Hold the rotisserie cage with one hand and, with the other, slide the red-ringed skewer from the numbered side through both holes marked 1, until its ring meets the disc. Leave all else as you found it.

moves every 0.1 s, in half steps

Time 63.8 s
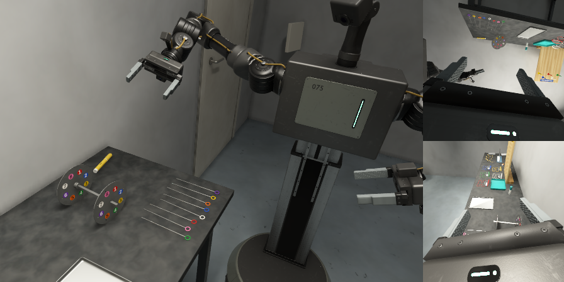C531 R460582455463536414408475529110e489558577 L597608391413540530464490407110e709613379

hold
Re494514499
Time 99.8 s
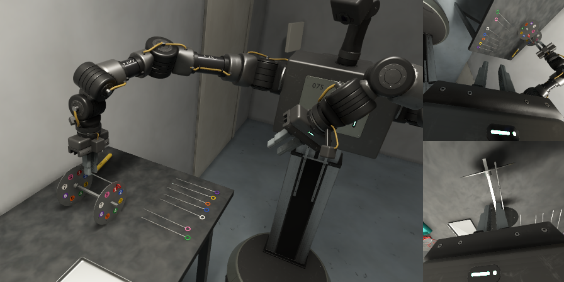C531 R421645436496600491546510588014e465567486 L549598411449578535416446497024e646552376

R524448511500500500540
R526448514500500500540
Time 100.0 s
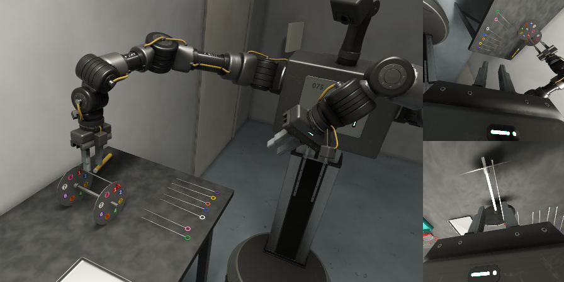C531 R423640437496599491546510588043e465564490 L549598411449578535416446497024e646552376

R524454511500500500527e500468529
R517466508
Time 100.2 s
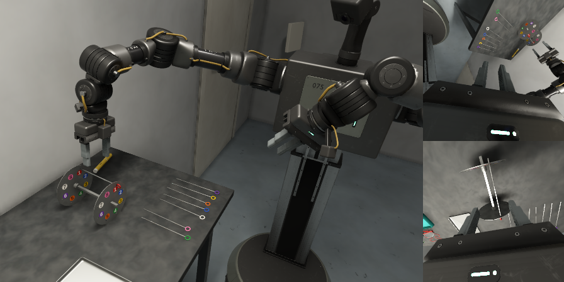C531 R426635439495599491546510588070e465560493 L549598411449578535416446497024e646552376

R509480504
hold
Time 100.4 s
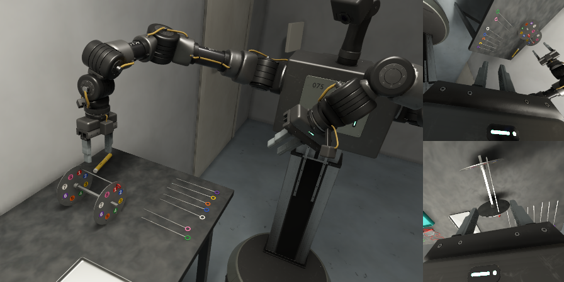C531 R427633439495599491546510588070e465559495 L549598411449578535416446497024e646552376

hold
hold
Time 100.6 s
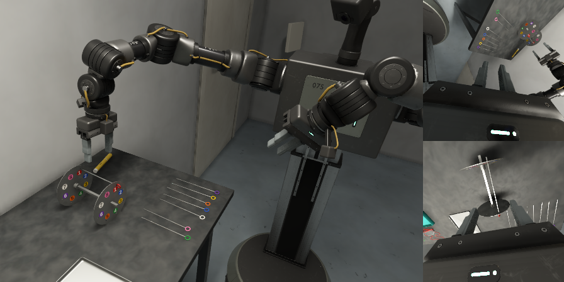C531 R427633439496599491546510588070e465559495 L549598411449578535416446497024e646552375

hold
hold
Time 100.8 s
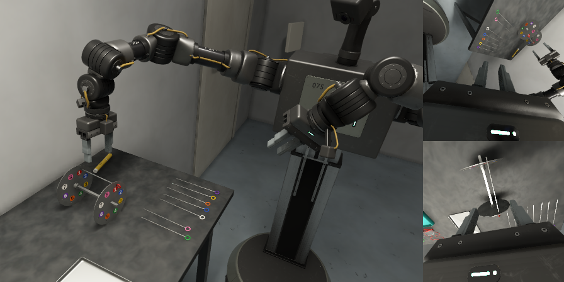C531 R427633439496599491546510588070e465559494 L549598411449578535416446497024e646552375

hold
hold
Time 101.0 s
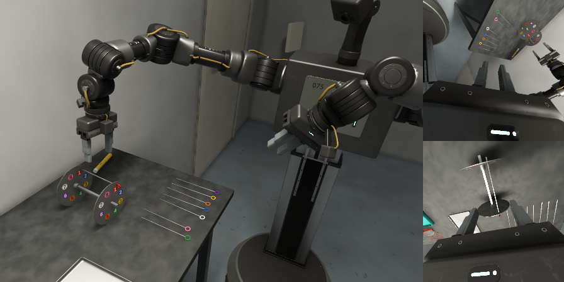C531 R427633439496599491546510588070e465559494 L549598411449578535416446497024e646552375

hold
hold
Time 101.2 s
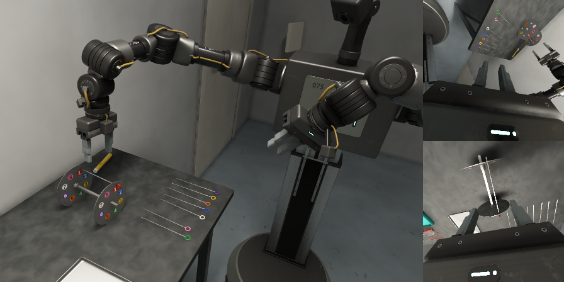C531 R427633439496599491546510588070e465559494 L549598411449578535416446497024e646552375

hold
hold
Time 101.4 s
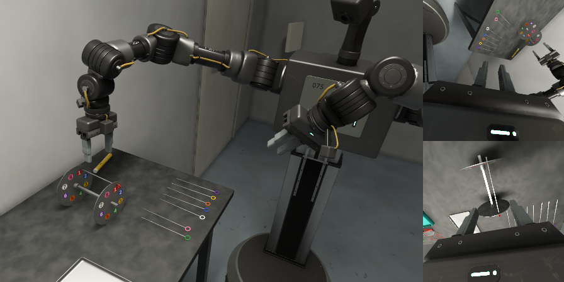C531 R427633439496600491546510588070e465559494 L549598411449578535416446497024e646552375

done
